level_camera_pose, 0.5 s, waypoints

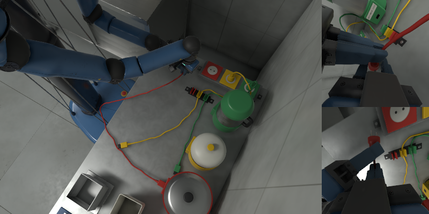R 75 1059 551, -7 100 2, 76 7 -65, 5. L 107 1084 583, 80 51 -32, -54 84 -1, 39. Base. Camera 1174, -3 94 33, 100 4 0
R519765388493600502576507435005 L527771396580551468446584499039 B500500500

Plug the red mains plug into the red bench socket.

R518765388493600502576507435020 L527771396580551468446584499032
